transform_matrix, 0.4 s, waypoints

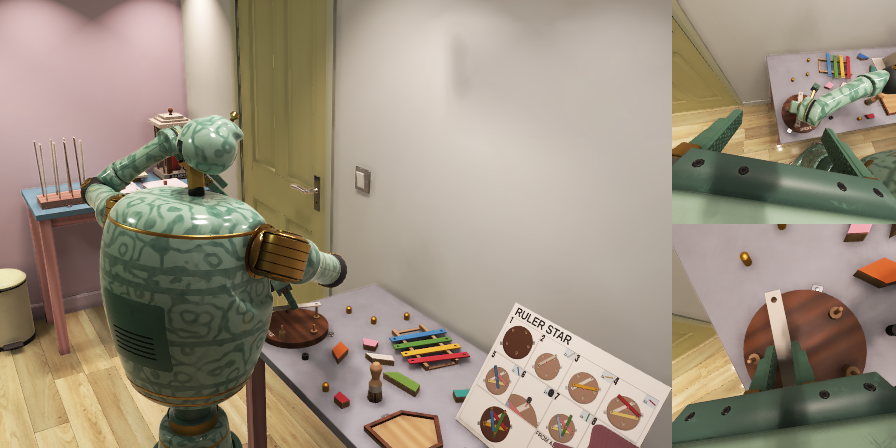R 476 13 81, 31 -31 -90, -71 -71 0, 21. L 403 208 435, 48 -46 -75, -73 -68 -6, 110. Base. Camera -950 -943 970, 82 46 -34, 50 -87 2
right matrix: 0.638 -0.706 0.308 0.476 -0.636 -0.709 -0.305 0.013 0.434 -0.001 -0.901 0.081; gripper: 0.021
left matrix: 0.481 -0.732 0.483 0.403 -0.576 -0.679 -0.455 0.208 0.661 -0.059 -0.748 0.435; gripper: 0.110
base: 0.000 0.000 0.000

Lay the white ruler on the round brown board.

right matrix: 0.638 -0.705 0.309 0.477 -0.636 -0.709 -0.304 0.013 0.434 -0.003 -0.901 0.057; gripper: 0.000
